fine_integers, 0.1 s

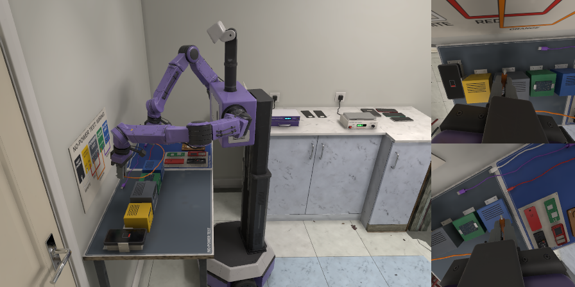R 470 -30 199, 15 -7 -99, -43 -90 0, 10. L 610 268 199, 16 -7 -99, -42 -91 0, 10. Base. Camera 428 1466 944, -18 -87 -46, -98 20 0
46997,-3033,19906,30226,-6765,2590,978,61029,26773,19885,30191,-6628,2609,978,0,0,0

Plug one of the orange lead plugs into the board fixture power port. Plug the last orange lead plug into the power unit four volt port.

46689,-2766,20084,30199,-6683,2626,12,60613,26989,20025,30181,-6628,2632,0,-2381,-83,753
